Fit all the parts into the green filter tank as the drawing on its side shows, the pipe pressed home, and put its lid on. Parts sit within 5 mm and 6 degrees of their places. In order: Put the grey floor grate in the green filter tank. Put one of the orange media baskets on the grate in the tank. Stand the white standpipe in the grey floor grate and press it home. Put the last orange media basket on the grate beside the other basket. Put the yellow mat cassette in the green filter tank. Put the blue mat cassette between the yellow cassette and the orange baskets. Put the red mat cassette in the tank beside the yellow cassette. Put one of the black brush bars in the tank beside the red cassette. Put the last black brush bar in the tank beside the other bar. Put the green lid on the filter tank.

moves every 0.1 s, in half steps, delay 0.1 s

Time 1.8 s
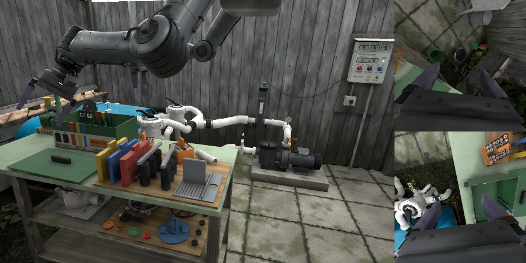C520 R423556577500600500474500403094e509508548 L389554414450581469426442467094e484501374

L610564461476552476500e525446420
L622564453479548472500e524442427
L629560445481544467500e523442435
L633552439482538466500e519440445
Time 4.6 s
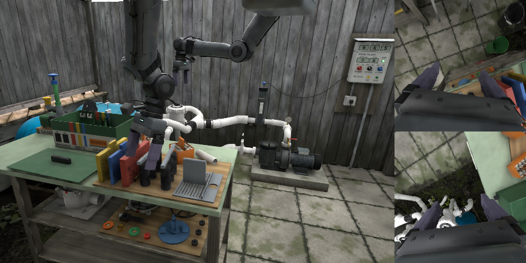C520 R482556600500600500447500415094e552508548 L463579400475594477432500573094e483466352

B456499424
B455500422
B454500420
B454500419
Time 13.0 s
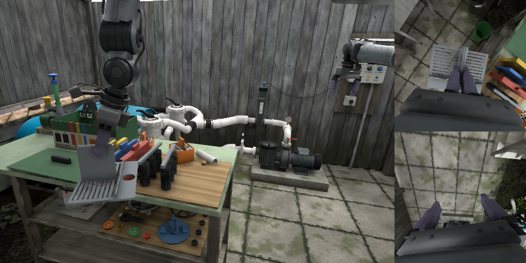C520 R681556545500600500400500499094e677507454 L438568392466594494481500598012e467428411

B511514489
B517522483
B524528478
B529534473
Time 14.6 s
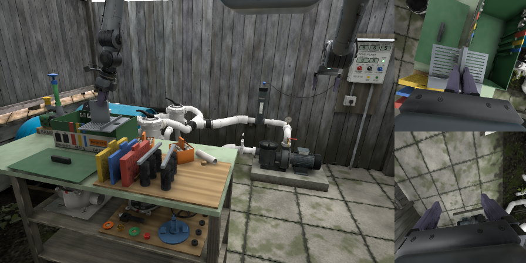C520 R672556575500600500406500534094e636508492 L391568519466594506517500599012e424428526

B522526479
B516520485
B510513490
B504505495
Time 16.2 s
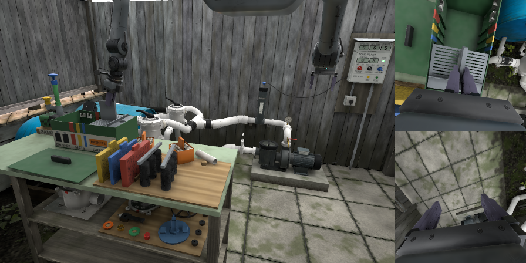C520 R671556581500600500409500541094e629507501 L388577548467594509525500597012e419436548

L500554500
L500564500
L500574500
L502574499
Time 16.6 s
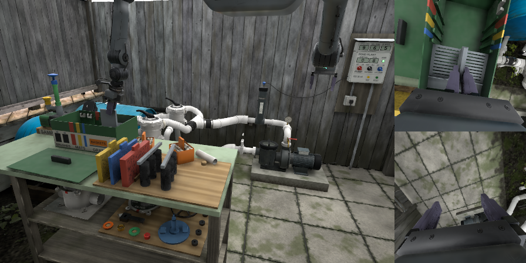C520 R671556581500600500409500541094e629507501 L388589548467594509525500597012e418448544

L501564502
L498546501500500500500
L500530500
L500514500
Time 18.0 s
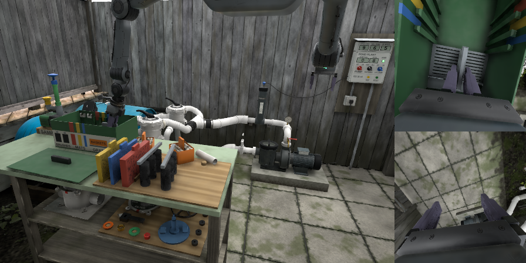C520 R671556581500600500409500541094e629508501 L388606548467594509525500597020e421465539

L500478500
L498458501
L501434502
L512420497500500500522
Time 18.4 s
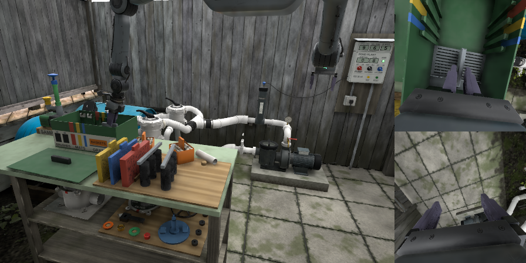C520 R671556581500600500409500541094e629507501 L388600548467594509525500597020e420460540

L529432487496506495500
L552456478493512490500
L574478470490518487500
L590494465488522483500
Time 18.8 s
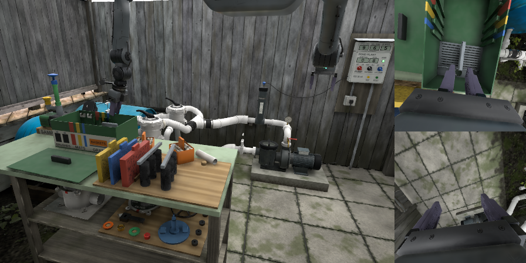C520 R671556581500600500409500541094e629507501 L396586544471596507531502595034e418445546

L597502462487522482500
L598502459487522482500
L599502461488522483500
L599502461488522483500
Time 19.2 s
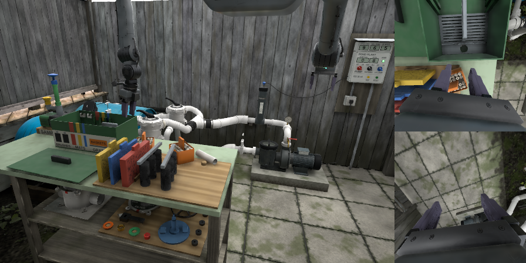C520 R671556581500600500409500541094e629507501 L417586536485599502548506588042e419442546

L599500461485522482500
L598500459485522482500
L600500459488522483500
L599500457488522483500
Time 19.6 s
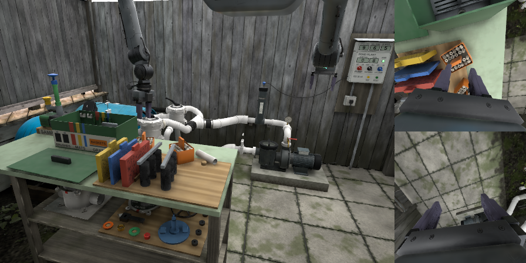C520 R671556581500600500409500541094e629507501 L439586527497600493563507578042e419444546

L598500459487522482500
L596500460487522482500
L597500458486522484500
L595500459486522484500
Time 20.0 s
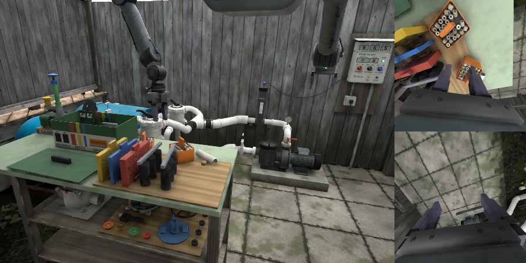C520 R671556581500600500409500541094e629507501 L461586518508598483576505565042e419451544

L583502466487524482500
L567506469487522482500
L556528474491514489500
L552548478496506495500
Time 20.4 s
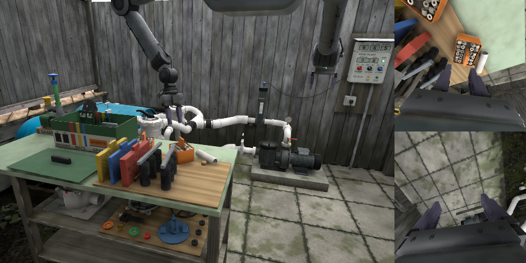C520 R671556581500600500409500541094e629507501 L478588510516595472586500551042e420460542

L534552487
L512544497
L500524500500500500500
L500508500
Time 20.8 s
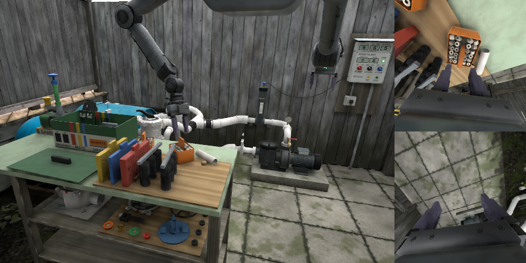C520 R671556581500600500409500541094e629507501 L484598508517594471587500550042e424473538

hold
hold
L500512500
L499526498
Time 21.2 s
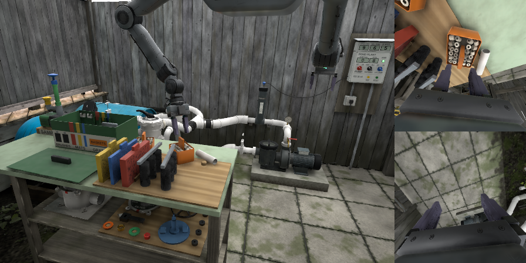C520 R671556581500600500409500541094e629507501 L484599508517594471587500550042e425474538

L501536497
L500540500500500500467
L499538503
L500530500
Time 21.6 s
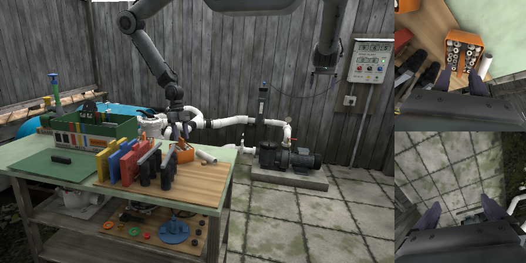C520 R671556581500600500409500541094e629507501 L484607508517594471587500550042e427479536

L500518500
hold
hold
hold
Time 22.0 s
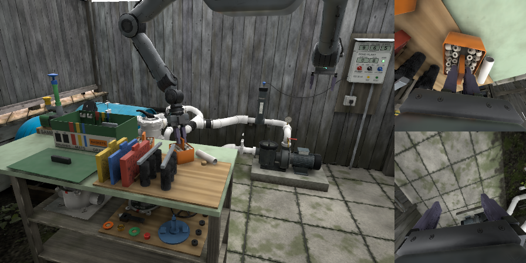C520 R671556581500600500409500541094e629507501 L484610508517594471587500550016e429482535

hold
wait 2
L500480500
L500458500
L498432501
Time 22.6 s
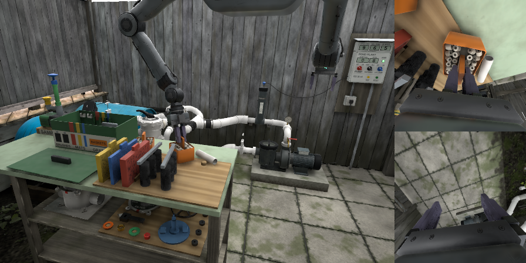C520 R672556581500600500409500541094e629508501 L484607508517594471587500550016e428481535

L498410501
L495400502
L491400504
L479402512
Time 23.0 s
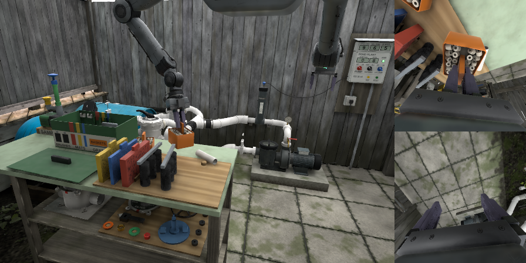C520 R671556581500600500409500541094e629507501 L483588508517594471587500550016e422468540

L463410519
L445426529500490500500
L435442536500478500500
L422460542500476500500
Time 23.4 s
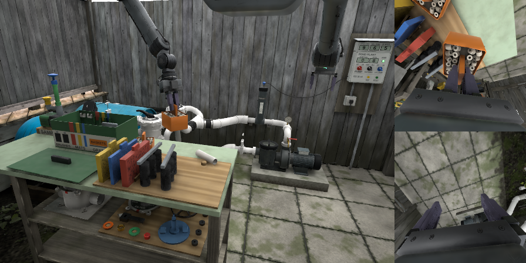C520 R671556581500600500409500541094e629507501 L474570513519594472584500555016e419445547

L416472547498476501500
L413478551498476501500
L411480550500478500500e507442501
L412482547500480500500e505454498
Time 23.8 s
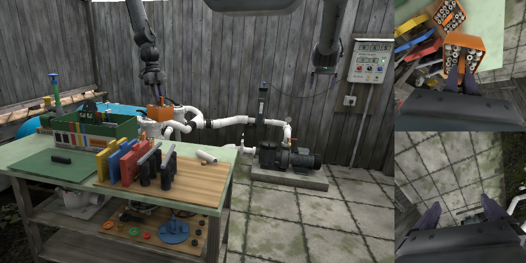C520 R671556581500600500409500541094e629507501 L456564524524594475572500569016e421427551

L412482549501480502500e508464503
L412480549501480502500
L411480550501478502500
L411482550500478500500
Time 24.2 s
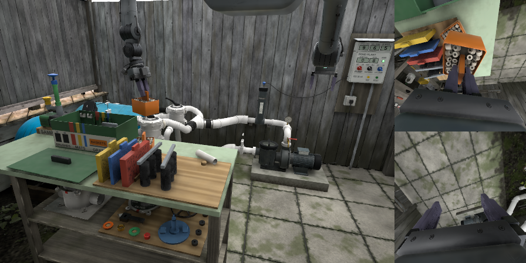C520 R671556581500600500409500541094e629507501 L437560534527594479560500580016e423418551

L411482550500478500500
L411480552501480502500
L411480552501480502500
L411482550501478502500
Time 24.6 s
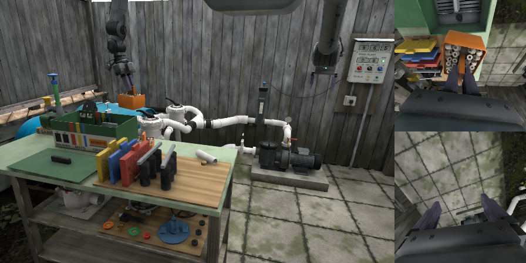C520 R671556581500600500409500541094e629507501 L417556546530594484546500589016e423416551

L412482547500478500500
L416482547500480500500
L420482546501482502500
L437486535501486502500
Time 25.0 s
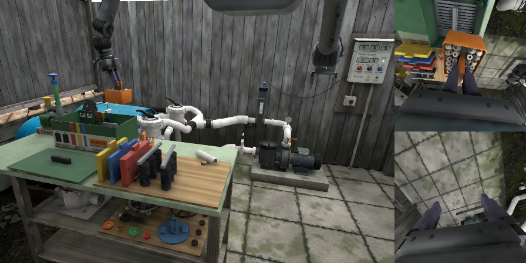C520 R671556581500600500409500541094e629507501 L398552556533594489532500595016e421420549

L456490524500490500500
L477496513500494500500
hold
hold
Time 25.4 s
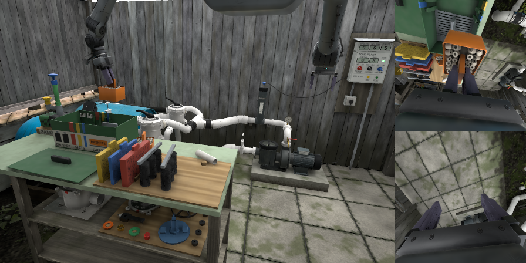C520 R671556581500600500409500541094e629507501 L390551561533594491525500597016e419424547

hold
hold
R500510500e500512500 L498506501e500508500
R500526500e500528500 L498522501e500524500
R499540498e500540500 L500538500e500538500
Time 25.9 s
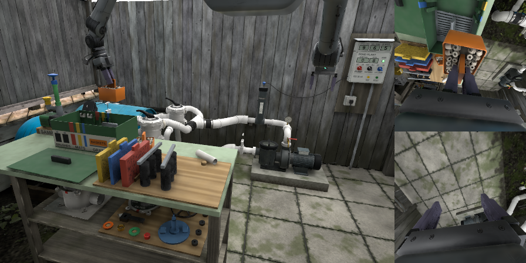C520 R672557581500600500409500541094e629508501 L390551561533594492525500597016e419425547

R498548501e500542500 L500546500e500546500
R498548501e500542500 L500546500e500546500
R500544500e500540500 L498542501e500542500
R500538500e500540500 L498536501e500536500
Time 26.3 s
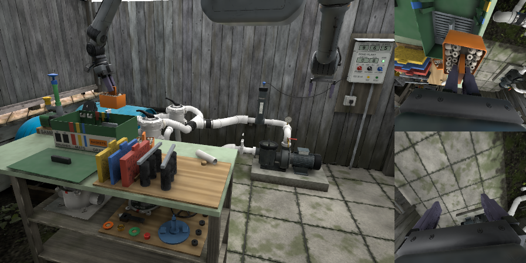C520 R671567581500600500409500541094e629517501 L390562561533594491525500597016e419435547

R500536500e500540500 L500534500e500534500
R501530502e500540500 L500526500e502528499
R500516500e501526502 L498512501
hold
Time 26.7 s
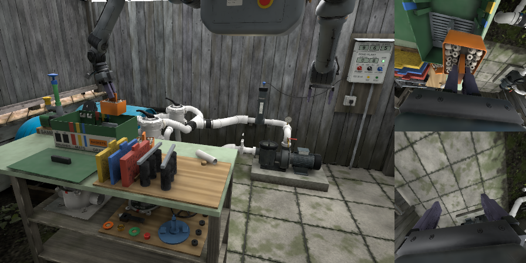C520 R672575581500600500409500541094e629526501 L390570561533594492525500597016e419443547

hold
hold
hold
L501512502498500496500
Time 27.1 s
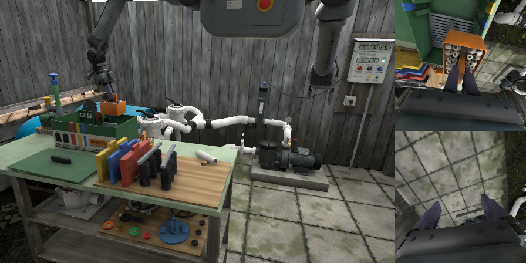C520 R672576581500600500409500541094e629527501 L390570561533594492525500597016e419443547

L501526502497498493500
L502538499498498492500
L500540500
L499544498
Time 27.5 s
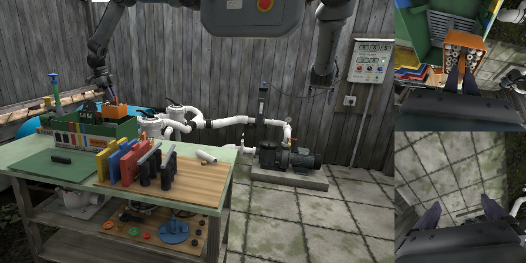C520 R672576581500600500409500541094e629527501 L391575561537592491525500597016e419451547

L498548501
L500560500
L500570500
L500570500
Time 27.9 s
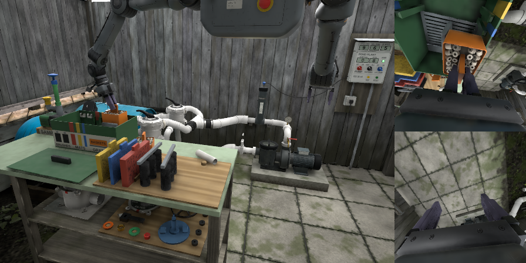C520 R671576581500600500409500541094e629527501 L390587561537592491525500597016e418463546

L498560501
L497546499
L497534499
L498526501
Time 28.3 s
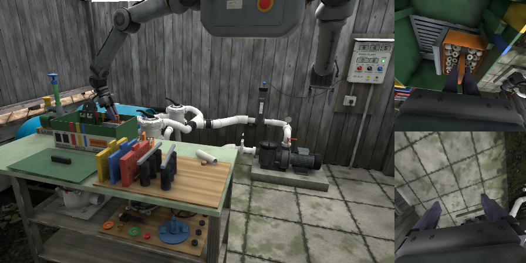C520 R672576581500600500409500541094e629527501 L391600561537592491525500597016e421479544

L499522503
L500512500
hold
L498498501
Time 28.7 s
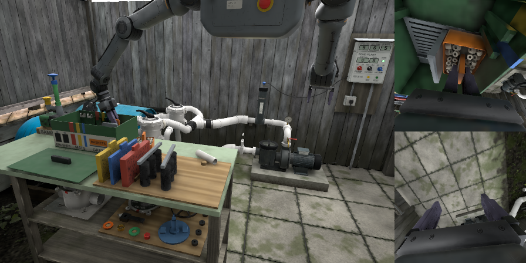C520 R672576581500600500409500541094e629527501 L391605561537592491524500597016e423485542

hold
L498500501500500500510
L498500501500500500509
hold
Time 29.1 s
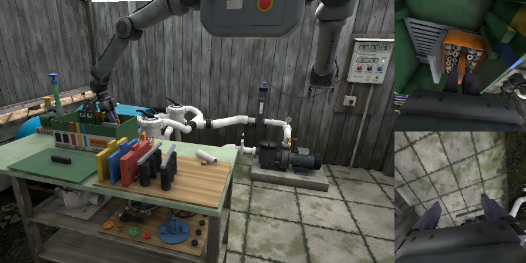C520 R671576581500600500409500541094e629527501 L390605561537592491524500597016e423486542

hold
hold
hold
L502498499
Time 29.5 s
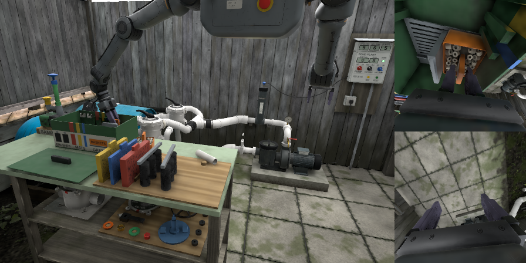C520 R671576581500600500409500541094e629527501 L390605561537592491524500597025e423486542

L502480499
L504458498
L512432497
L524420491500498500525
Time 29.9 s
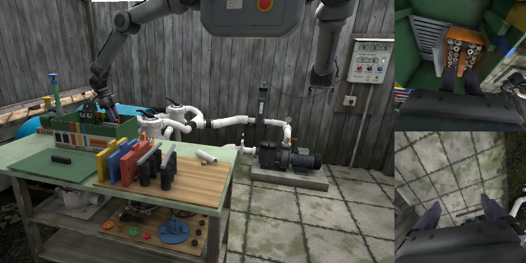C520 R671576581500600500409500541094e629527501 L391599560537592491525500597025e421479544

L530436484493492503500
L532464483487484506500
L529484487482478508500
L518492487479476512500
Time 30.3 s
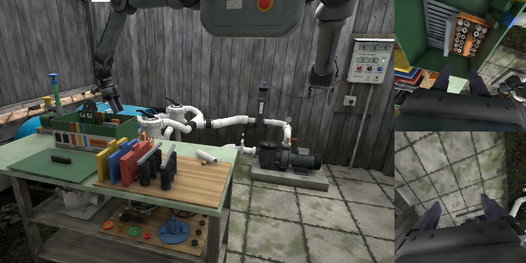C520 R671576581500600500409500541094e629527501 L397587557534593488516507599050e418458546

L517494488479474512500
L518496487479472512500
L523498487479472512500
L526498486477474513500
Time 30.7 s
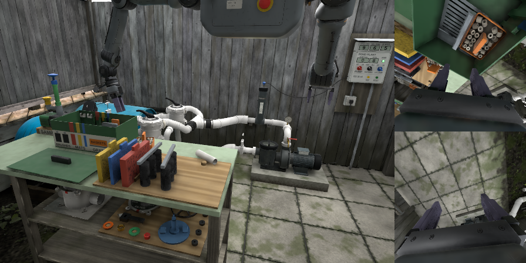C520 R671576581500600500409500541094e629527501 L402586555529594480494523597050e419453547

L531498481477474513500
L535500480480474514500
L536500482480474514500
L536500482479472512500
